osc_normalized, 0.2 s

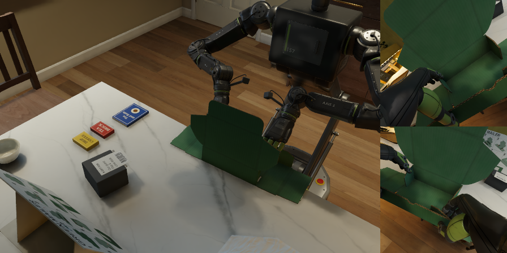R 446 -98 800, -4 37 -93, 99 13 1, 15, tips 16 39 120, 21 66 123, 4 72 124, -12 73 122, -28 75 109. L 475 87 815, 24 -2 -97, -97 -5 -24, 96, tips 15 10 124, 21 -104 125, 4 -107 125, -12 -104 122, -28 -102 103. Base. Camera 1386 457 1713, -61 -48 -64, -62 78 1

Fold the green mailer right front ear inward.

[-0.012, 0.020, 0.004, -0.014, 0.017, -0.012, 0.58, -0.003, -0.022, 0.008, 0.000, 0.004, 0.006, 0.000, -0.012, 0.002, 0.000, -0.022, 0.000, 0.000, -0.024, 0.000, 0.000, 0.000, 0.000, 0.000, 0.000, 0.000, -0.78, 0.000, 0.000, 0.000, 0.000, 0.000, 0.000, 0.000, 0.008, 0.000, 0.000, 0.000, 0.000, 0.000, 0.000, 0.000, 0.000, 0.000, 0.000]
